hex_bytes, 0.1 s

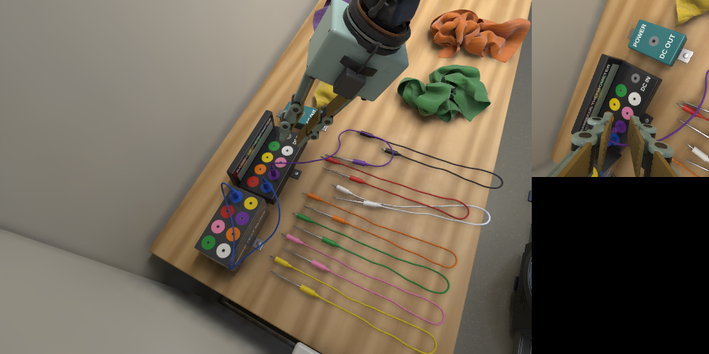R -8 474 363, -47 88 1, 87 47 -15, 25. Base. Camera 615, -13 87 48, 99 14 0

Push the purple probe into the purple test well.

7BB83375A88088C707DB1800800800
